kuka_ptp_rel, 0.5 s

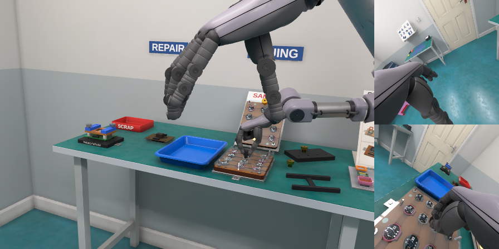R joints -9 22 95 5 -48 30, 453 -434 62, 9 1 -100, 93 -35 8, 9, tips 15 35 124, 21 59 125, 5 59 125, -12 43 55, -28 39 51. L joints 34 -2 107 -2 -103 -1, 579 259 347, 0 0 -100, -100 0 0, 96, tips 15 12 123, 26 -105 124, 5 -106 125, -16 -106 122, -40 -102 103. Torso joints 552. Base. Camera 604 624 421, 6 -97 -25, -100 -7 4

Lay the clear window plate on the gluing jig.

R: PTP_REL {A1 0.12, A2 -0.10, A3 -0.13, A4 0.02, A5 -0.16, A6 0.18}
R: GRIP(11.4)
R: SET_thumb({thumb_x -4.9, thumb_y -33.1, thumb_z 15.1})
R: SET_index({index_x 1.0, index_y 19.1, index_z 7.1})
R: SET_middle({middle_x 0.0, middle_y 15.6, middle_z 7.4})
R: SET_little({little_x -0.5, little_y 0.1, little_z -0.3})
